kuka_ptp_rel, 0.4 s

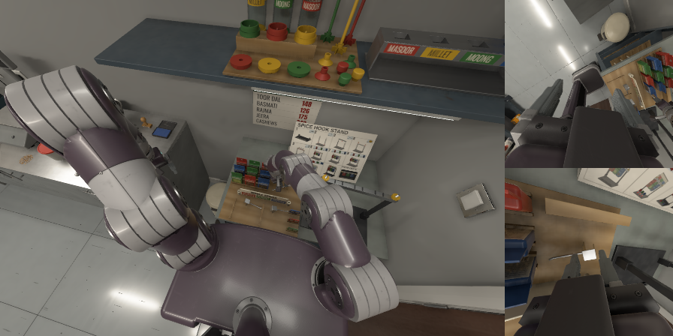R joints -29 82 19 48 -38 41 39, 510 -47 81, 14 -39 -91, 32 -85 41, 37. L joints 50 2 29 115 0 34 -1, 254 423 391, 0 1 -100, 76 -65 0, 94. Torso joints 970. Base. Camera 10 19 982, 52 12 -85, 24 -97 0

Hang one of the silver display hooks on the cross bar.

R: PTP_REL {A1 0.86, A2 2.38, A3 -0.39, A4 -1.74, A5 -1.18, A6 -0.84, A7 -0.34}
